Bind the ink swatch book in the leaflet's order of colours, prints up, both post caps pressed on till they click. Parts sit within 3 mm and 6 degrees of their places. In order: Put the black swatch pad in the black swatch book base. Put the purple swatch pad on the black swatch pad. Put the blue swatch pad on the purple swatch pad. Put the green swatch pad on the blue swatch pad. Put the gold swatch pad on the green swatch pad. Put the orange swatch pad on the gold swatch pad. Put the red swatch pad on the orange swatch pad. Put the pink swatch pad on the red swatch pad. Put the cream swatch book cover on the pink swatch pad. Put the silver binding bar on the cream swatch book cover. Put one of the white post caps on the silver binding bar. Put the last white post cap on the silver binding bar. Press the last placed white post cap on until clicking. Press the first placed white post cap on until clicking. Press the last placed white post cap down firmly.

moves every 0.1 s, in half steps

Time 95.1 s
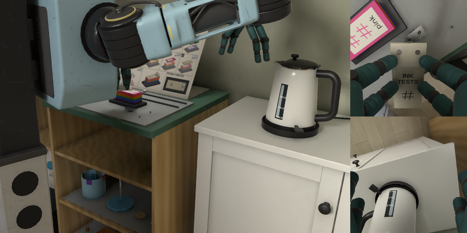C520 R548551519500600500436500576111t519434631i519566631m481566631r481434631e542509444 L455591570500600500529500404023t519519630i519480630m481480630r481519630e382525590

L495498537500398500500
L495498539500400500500
L495498539502400500500
L495500539502400502500
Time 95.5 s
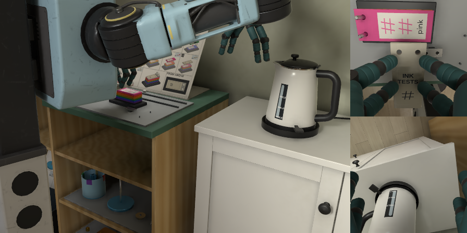C520 R548552519500600500436500576111t519434631i519566631m481566631r481434631e542509444 L454591578500600500584500445023t519519630i519480630m481480630r481519630e379526590

L497500537500398502500e494494499
L497500537500398500500
L497498537502398500500
L495498537502400500500
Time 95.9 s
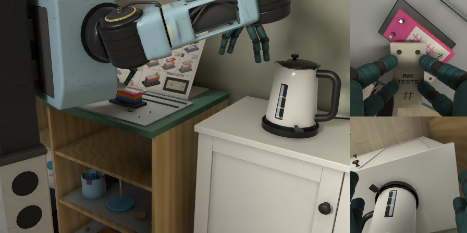C520 R548552519500600500436500576111t519434631i519566631m481566631r481434631e542509444 L454591585500600500600500504023t519519630i519480630m481480630r481519630e378526589

L495498539500400500500
L495498537500400500500
L497500535500404500500
L496498531502414500500
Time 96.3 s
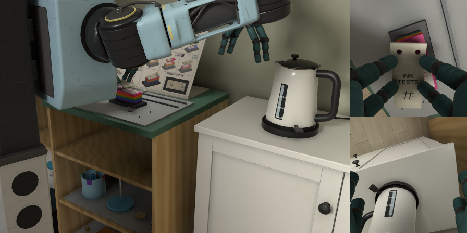C520 R548552519500600500436500576111t519434631i519566631m481566631r481434631e542509444 L453591592500600500580500560023t519519630i519480630m481480630r481519630e377527589

L497500523502434500500
L498500516500456500500
L499500506500476500500
hold
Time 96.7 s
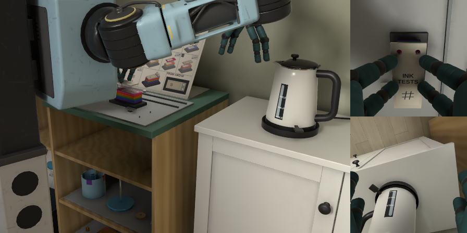C520 R548552519500600500436500576111t519434631i519566631m481566631r481434631e542509444 L453591595500600500562500579023t519519630i519480630m481480630r481519630e377527589

hold
hold
L503500495
L509502491502500500500
L514504488
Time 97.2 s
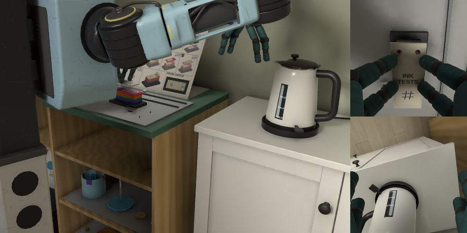C520 R548552519500600500436500576111t519434631i519566631m481566631r481434631e542509444 L453591594500600500561500579023t519519630i519480630m481480630r481519630e377527589

L514506488
L509506491
L503506493500500498500
L499506496e506496501
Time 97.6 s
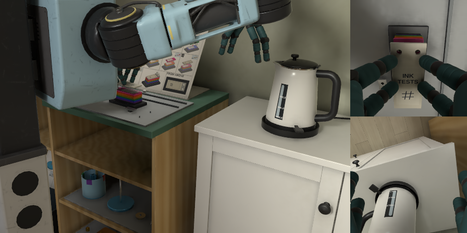C520 R548552519500600500436500576111t519434631i519566631m481566631r481434631e542509444 L455592593500600501561499579023t519519630i519480630m481480630r481519630e379527590

L500506498e506496501
L500508498e504498501
L500510498e506500501
L500514498
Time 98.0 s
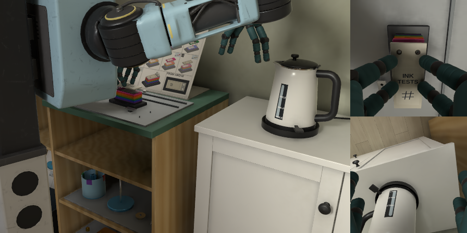C520 R548552519500600500436500576111t519434631i519566631m481566631r481434631e542509444 L455594593501600501561499579023t519519630i519480630m481480630r481519630e379527590

L500518498
L498516498
L498512498
L498508498
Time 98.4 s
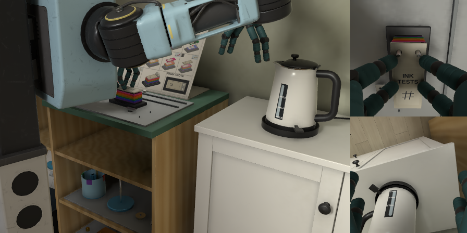C520 R548552519500600500436500576111t519434631i519566631m481566631r481434631e542509444 L455597593501600500561499579023t519519630i519480630m481480630r481519630e380527590

hold
L500500498
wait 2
Lt500496499i500507498m500508498r500492498
Lt500503500i500499500m500499500r500501500
Lt500511501i500490501m500491501r500510501
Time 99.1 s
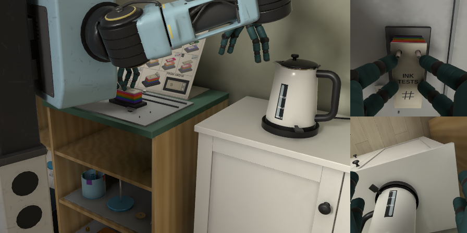C520 R548552519500600500436500576111t519434631i519566631m481566631r481434631e542509444 L455598593501600501561499579025t519521630i519480630m481479630r481520630e380527590

Lt500513501i500487501m500487501r500514501
Lt500510501
hold
hold
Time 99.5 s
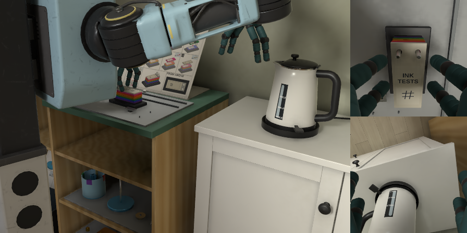C520 R548552519500600500436500576111t519434631i519566631m481566631r481434631e542509444 L455598593501600501561499579049t519532631i519467631m481467631r481533631e380527590

hold
L500490498
L500472498
L499462494500506500500
L500466488500514502500
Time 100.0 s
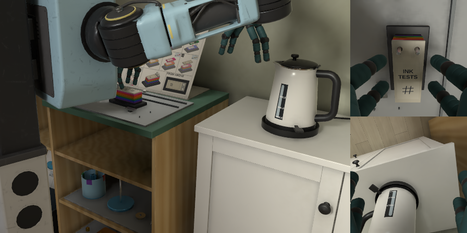C520 R548552519500600500436500576111t519434631i519566631m481566631r481434631e542509444 L455594593501600501562499578049t519533631i519467631m481467631r481533631e379527590

L503478475500534502500
L505488463500558502500
L507494449500578500500
L510498440500592500500
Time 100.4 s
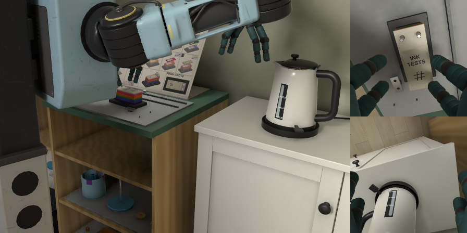C520 R548552519500600500436500576111t519434631i519566631m481566631r481434631e542509444 L456591587500600501582499557049t519533631i519467631m481467631r481533631e380526590

L509500436500600500500e521490505
L511500434500604500500e527490506
L511502434500604500500
L509506434500602502500
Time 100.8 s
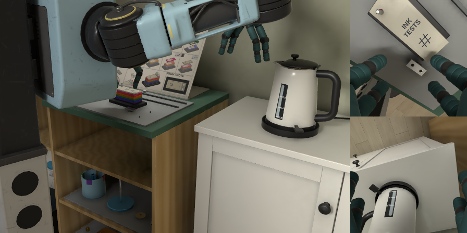C520 R548552519500600500436500576111t519434631i519566631m481566631r481434631e542509444 L458592576501600501600499498049t519533631i519467631m481467631r481533631e384525591

L507524438500594502500
L507548447498580500500
L505560461498558500500
L501556478498534500500
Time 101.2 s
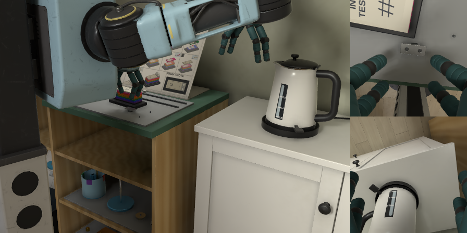C520 R548552519500600500436500576111t519434631i519566631m481566631r481434631e542509444 L460597567500600501588501453049t519533631i519467631m481467631r481533631e390526592

L501540490500516498500
hold
hold
L498500498500500500500
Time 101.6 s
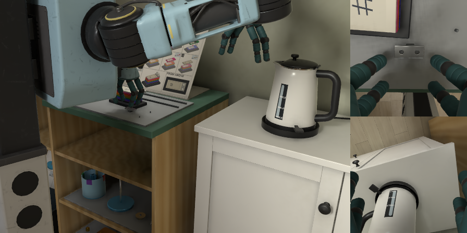C520 R548552519500600500436500576111t519434631i519566631m481566631r481434631e542509444 L460604566500600500583500444049t519533631i519467631m481467631r481533631e391528593

L498500498
hold
L500506498
L500516498
L500526498
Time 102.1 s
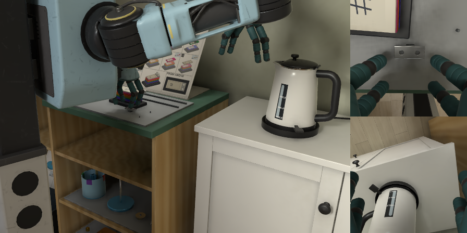C520 R548552519500600500436500576111t519434631i519566631m481566631r481434631e542509444 L460605566500600500583500444049t519533631i519467631m481467631r481533631e392529593

L500530498e513506504
L500528498e512504500
L498524498
L500516498
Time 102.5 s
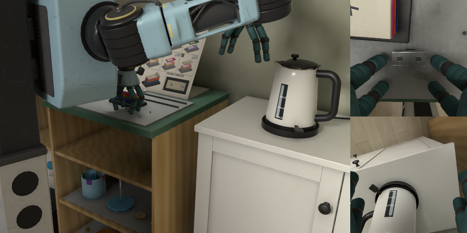C520 R548552519500600500436500576111t519434631i519566631m481566631r481434631e542509444 L460610566500600500583500444049t519533631i519467631m481467631r481533631e394530593

hold
hold
hold
Lt500495500i500505500m500505500r500495500
hold
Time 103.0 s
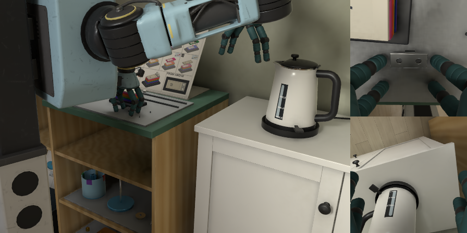C520 R548552519500600500436500576111t519434631i519566631m481566631r481434631e542509444 L460611566500600500583500444049t519533631i519467631m481467631r481533631e394530593

Lt500495500m500505500r500495500
L498500498t500496500i500505500m500505500r500495500
Lt500494498i500509498m500509498r500491498
Lt500488497i500517496m500517496r500483496
